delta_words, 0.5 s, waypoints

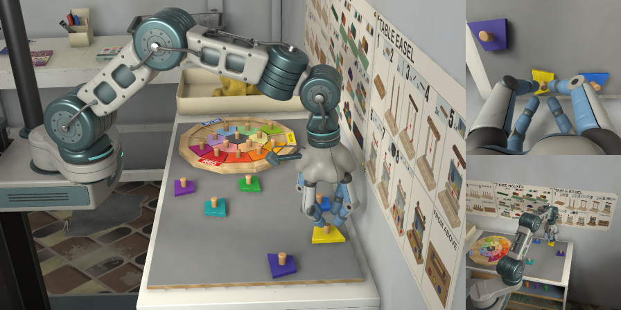R 165 591 881, 9 100 1, 71 -7 70, 28, tips 0 -23 157, 24 0 157, 0 24 157, -24 0 157. Base. Camera 655, -2 46 89, 100 3 0

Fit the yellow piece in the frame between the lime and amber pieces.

R down 23 away 2 tipaway 0 close 10t500505500i495500500m500495500r505500500 B500500500
